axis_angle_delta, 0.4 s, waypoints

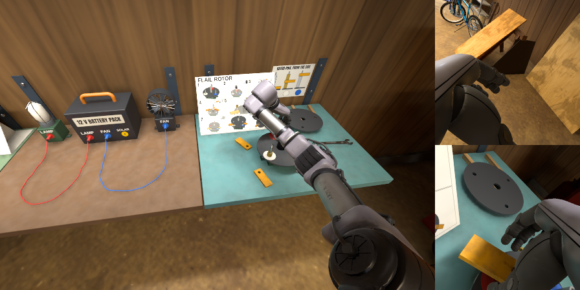R 338 -804 130, 0 -1 -100, -57 -82 0, 52, tips 15 13 124, 23 80 125, 5 80 125, -14 80 121, -35 81 110. L 538 459 343, 71 41 -57, 50 -87 0, 96, tips 15 12 123, 26 -105 124, 5 -106 125, -16 -106 122, -40 -102 103. Base. Head -58 45. Camera 203 -69 675, 37 -60 -71, -85 -53 0

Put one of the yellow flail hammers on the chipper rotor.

right position: 0.0 -0.1 -0.7; rotation: 0.78 -0.24 -0.58 1.0; gripper: 4.9; thumb: 0.0 0.2 0.0; index: 0.0 0.0 0.0; middle: 0.0 -0.2 0.0; ring: 0.0 -0.1 0.0; little: 0.0 0.0 0.0
left position: 0.0 0.0 0.0; thumb: 0.0 0.0 0.0
